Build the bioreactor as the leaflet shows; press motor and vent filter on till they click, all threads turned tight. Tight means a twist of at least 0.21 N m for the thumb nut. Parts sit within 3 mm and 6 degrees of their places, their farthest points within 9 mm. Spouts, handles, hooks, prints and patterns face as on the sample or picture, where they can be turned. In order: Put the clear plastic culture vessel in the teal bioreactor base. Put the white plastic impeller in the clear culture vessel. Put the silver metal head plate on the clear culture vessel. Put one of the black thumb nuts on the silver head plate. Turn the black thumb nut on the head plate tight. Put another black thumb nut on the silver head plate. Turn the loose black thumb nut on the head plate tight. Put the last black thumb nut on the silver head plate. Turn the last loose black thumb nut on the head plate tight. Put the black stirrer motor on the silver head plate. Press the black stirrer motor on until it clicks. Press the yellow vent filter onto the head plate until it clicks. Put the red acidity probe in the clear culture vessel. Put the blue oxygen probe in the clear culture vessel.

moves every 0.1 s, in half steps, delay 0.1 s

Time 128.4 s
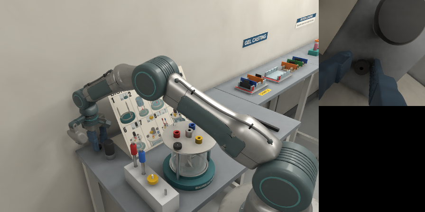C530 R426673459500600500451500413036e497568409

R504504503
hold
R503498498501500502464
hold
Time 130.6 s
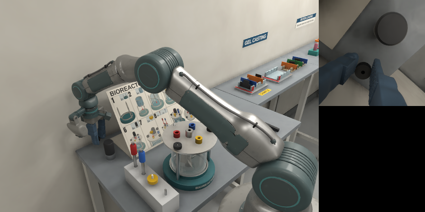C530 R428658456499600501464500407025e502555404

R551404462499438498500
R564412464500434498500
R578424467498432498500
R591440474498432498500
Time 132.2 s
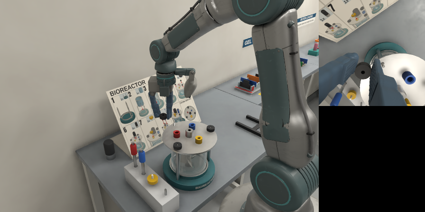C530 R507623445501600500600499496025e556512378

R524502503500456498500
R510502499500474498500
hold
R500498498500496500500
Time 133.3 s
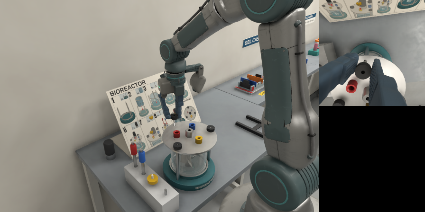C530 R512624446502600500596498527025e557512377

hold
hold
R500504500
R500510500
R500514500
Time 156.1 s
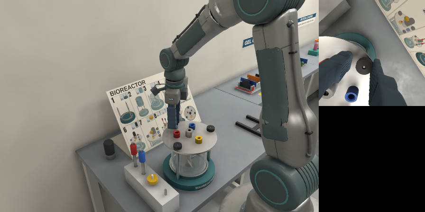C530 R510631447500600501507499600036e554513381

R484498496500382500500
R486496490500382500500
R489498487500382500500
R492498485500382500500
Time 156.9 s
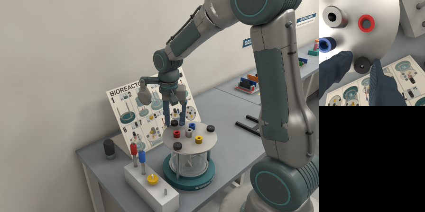C530 R505631442500600501401500488036e554513379

R510498484500382500500
R511498486500382500500
R514496488500382500500
R515496493500384500500
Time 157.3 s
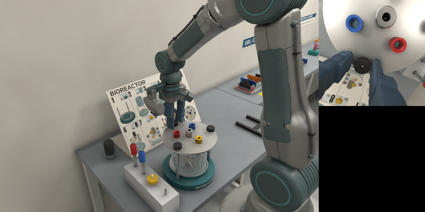C530 R507631439500600501447500415036e556512377

R518498496500384500500
R518500498500382500500
R516498502500382500500
R515496507500382498500
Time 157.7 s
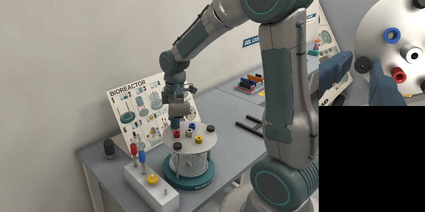C530 R511631439499600500532501405036e557512376

R513498510501382498500
R511498511500384500500
R509498514500384500500
R505498513502382499500
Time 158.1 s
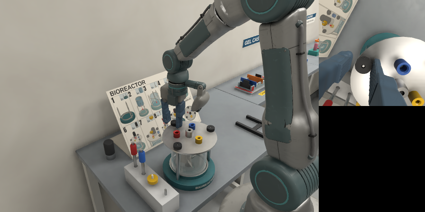C530 R513631442499600500593500464036e557512377

R501498512502390499500
R498498506500432500500
R496498501500476500464
hold
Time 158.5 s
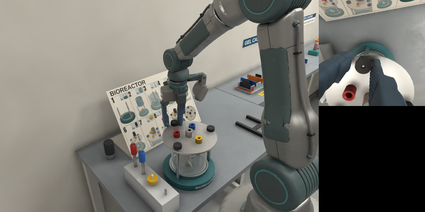C530 R513631444500600500596500527036e556513379

hold
hold
R501496496499508502500
R500496492499546502500
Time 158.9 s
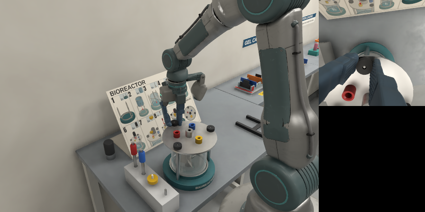C530 R513631444500600500596499527025e556513379

R501496488501588502500
R498496486502608502500
R497496484500612502500
R494498485501612502500
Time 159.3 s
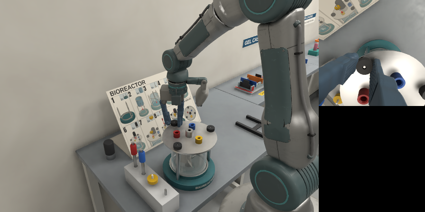C530 R513631442501600501593500463025e557512377

R491498487501612502500
R488496489500612503500
R488496493500612503500
R487496494501610503500
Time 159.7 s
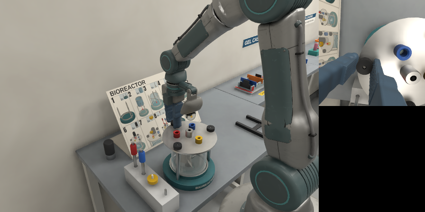C530 R511631440501600500534500406025e556512377

R486496497501610502500
R486496500502612502500
R486496502502612502500
R489496505503612501500
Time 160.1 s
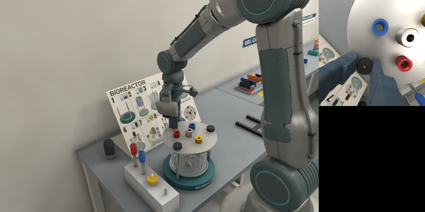C530 R508631440500600500453500412025e555513378

R491496508503612501500
R493496510503612500500
R495496511502612501500
R498496512502612501500
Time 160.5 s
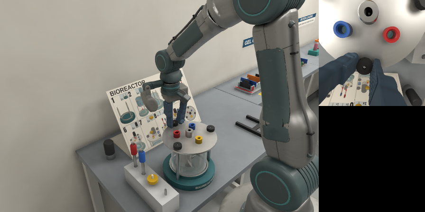C530 R507631442500600500406500466025e554513379

R500496512502612500500
R503496512502612500500
R507496510502612499500
R509496509502612499500
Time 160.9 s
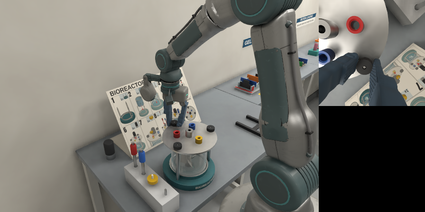C530 R507631445499600500418499557025e554514381

R511496506500612500500
R512496504500612500500
R513496502500604500500
R508496500500568498500
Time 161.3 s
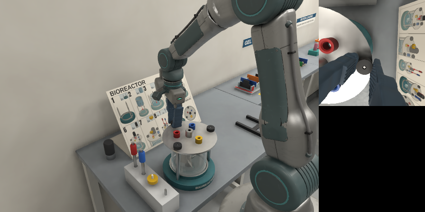C530 R509631446499600501485499599025e555513381

hold
R500498498498508500500
hold
hold
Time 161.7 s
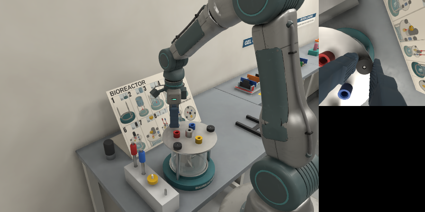C530 R510631446500600501504499600026e555513381

R504498498498532500500
R506498496498556500500
R505498495500544500500
hold
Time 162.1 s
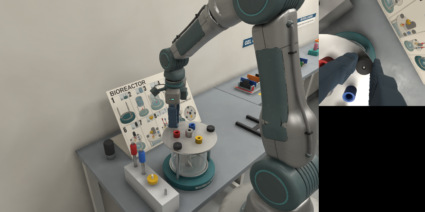C530 R510631446499600501528499596026e555513380

hold
R501498497
R501498497498502501510
hold
hold
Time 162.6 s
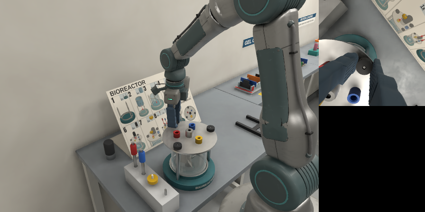C530 R511631446499600501532499595029e555513380

hold
R501496497
R502490499
R503482501500498500516
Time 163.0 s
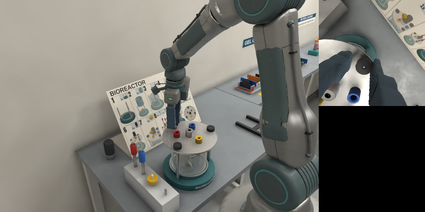C530 R511630446499600501532500595036e555513380

R501468502500496500500
R498460501500492500500
R491468499500478500500
R480482498500462500500
